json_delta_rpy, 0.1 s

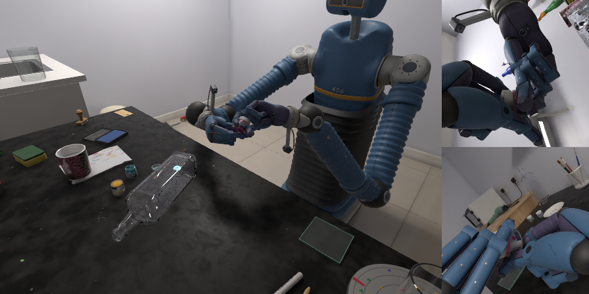R 881 65 157, -38 92 -4, 92 38 8, 0, tips 15 39 143, 15 52 141, 7 38 67, -10 36 58. L 913 76 190, 99 16 6, -13 95 -29, 15, tips 16 -18 145, 15 -62 142, 6 -36 71, -9 -33 64. Camera 1341 443 459, -59 -63 -50, -72 69 -1

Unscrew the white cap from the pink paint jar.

{"right": {"position": {"x": 6.4, "y": 8.5, "z": -0.2}, "thumb": {"thumb_x": 0.8, "thumb_y": 2.2, "thumb_z": 0.0}, "index": {"index_x": 0.3, "index_y": -2.0, "index_z": -0.1}}, "left": {"position": {"x": 7.4, "y": 9.3, "z": 0.0}, "rotation": {"roll": 0.2, "pitch": -0.1, "yaw": 0.2}, "grip": 0.11}}
